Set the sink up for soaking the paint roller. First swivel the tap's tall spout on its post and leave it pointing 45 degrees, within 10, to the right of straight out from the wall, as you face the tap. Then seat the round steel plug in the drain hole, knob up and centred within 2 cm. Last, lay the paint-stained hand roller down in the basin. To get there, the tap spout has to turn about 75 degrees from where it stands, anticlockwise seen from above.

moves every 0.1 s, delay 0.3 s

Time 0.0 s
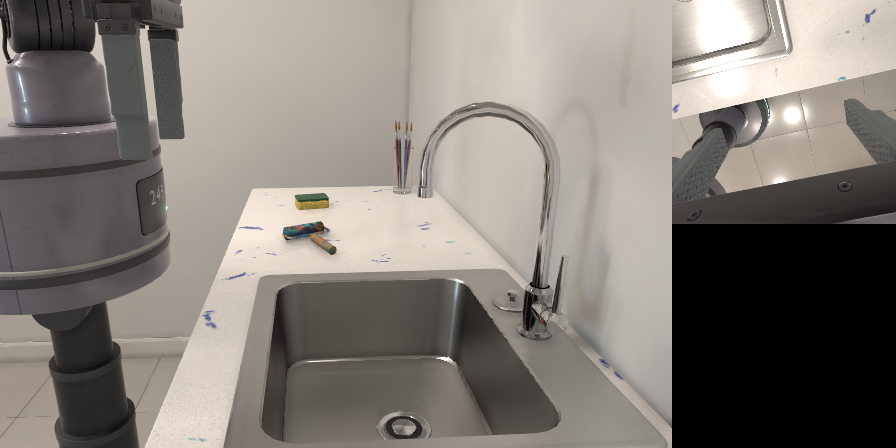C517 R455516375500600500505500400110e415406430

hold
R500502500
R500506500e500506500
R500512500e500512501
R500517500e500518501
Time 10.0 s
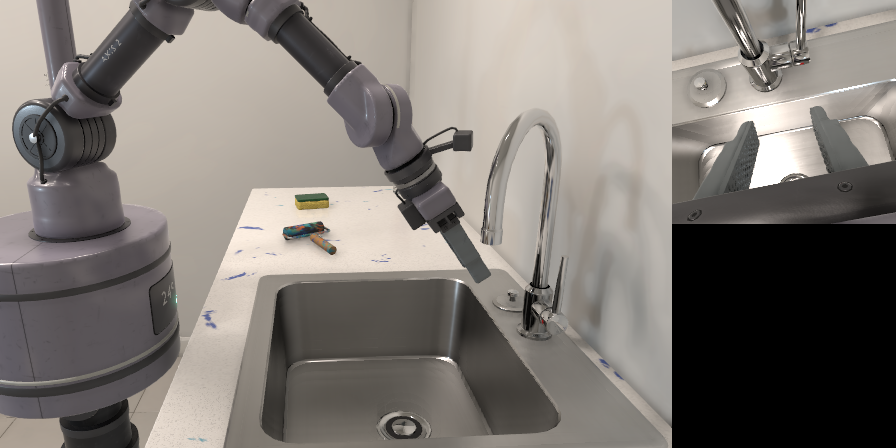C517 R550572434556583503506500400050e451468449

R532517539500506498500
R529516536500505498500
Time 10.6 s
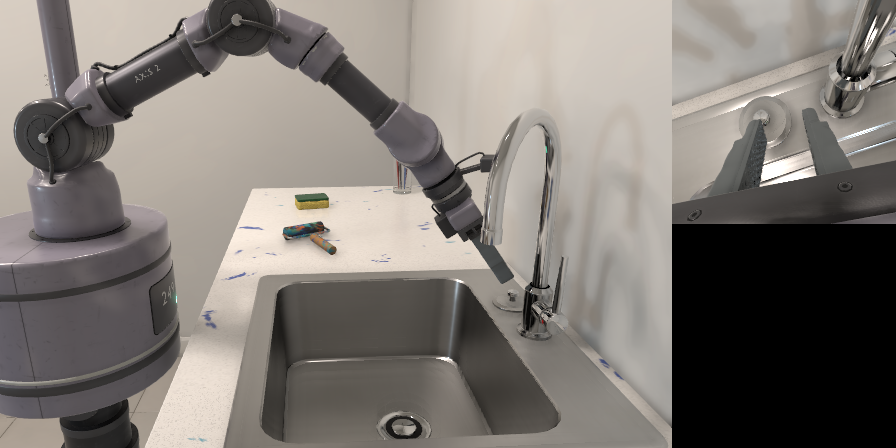C517 R569585460558582495493500400036e464484465

R500500499500500499500
hold
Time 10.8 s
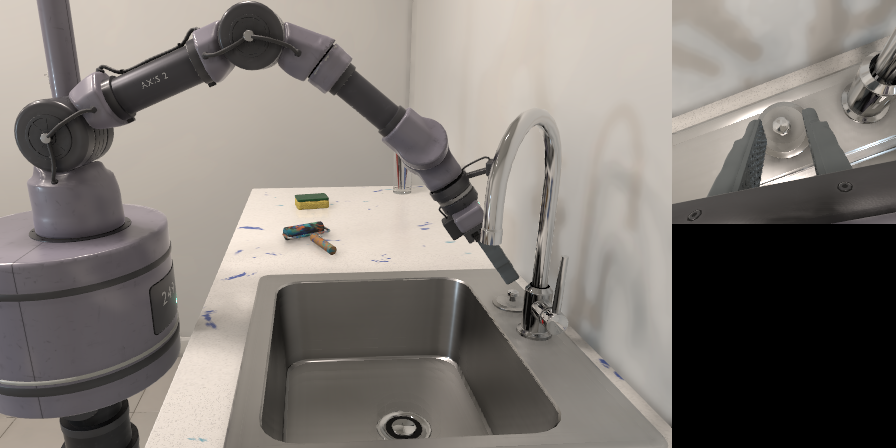C517 R573587464558581494490500400036e466489468

hold
R503506500
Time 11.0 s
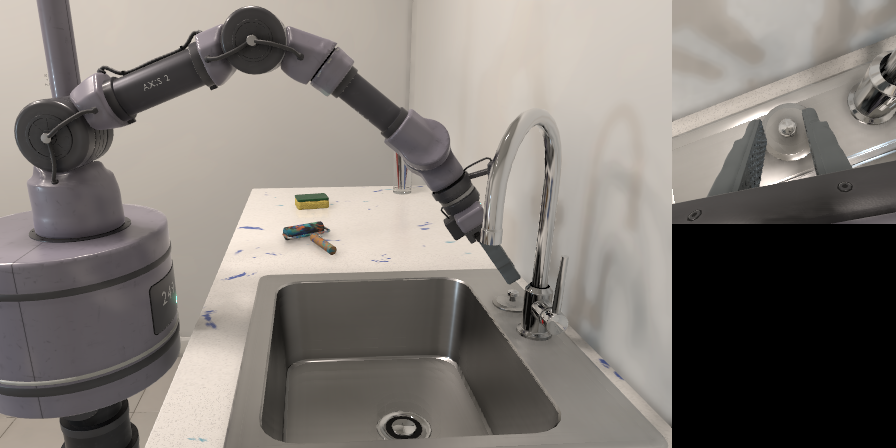C517 R574587465558581494490500401036e466489468

R506513499
R507518499
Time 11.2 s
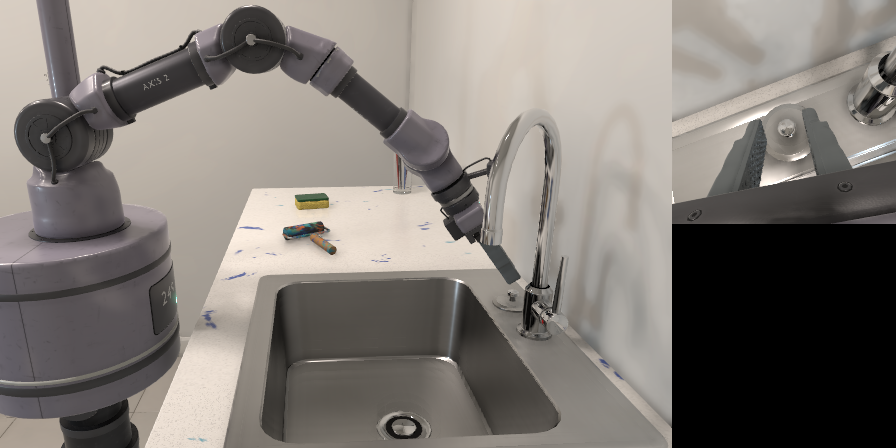C517 R574587465558581494490500401036e466489468

R507519499
R506516499
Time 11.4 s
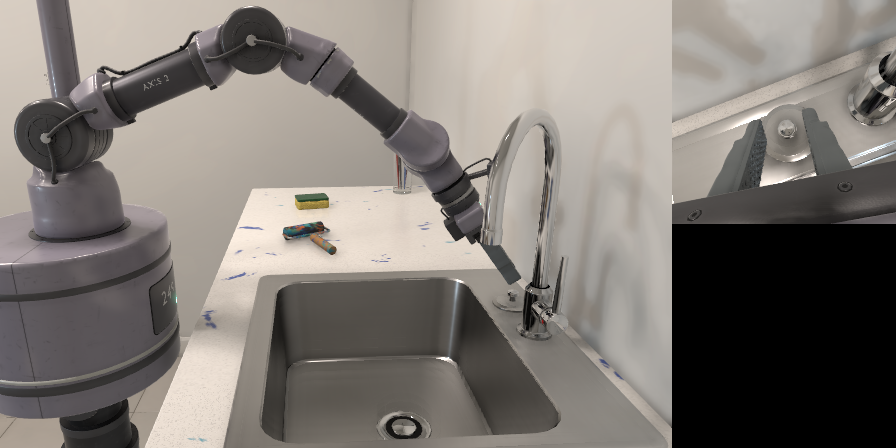C517 R574588465559581494490500401036e467490468

R505513500
R502507500
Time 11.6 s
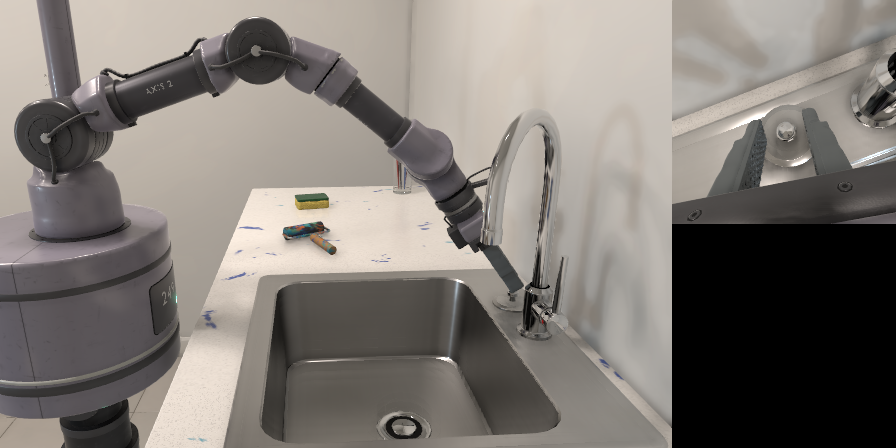C517 R576592464558581494490500401036e468494468

R500502500
hold
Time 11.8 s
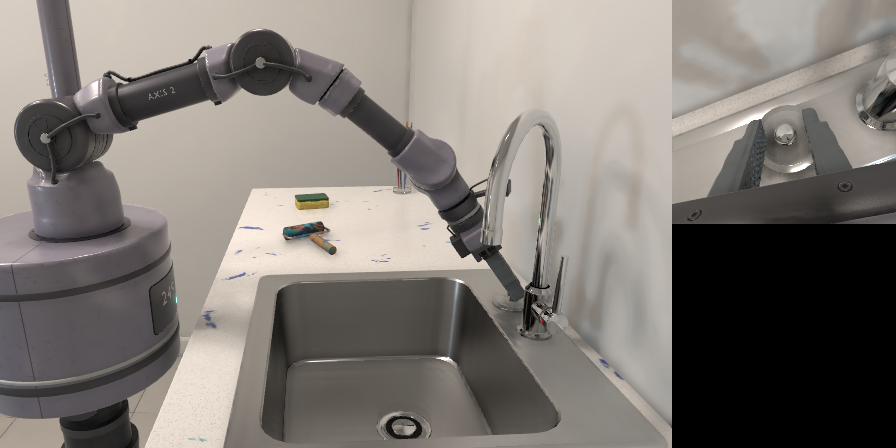C517 R577596464558581494490500401036e470498468

R500500500500500500464
hold
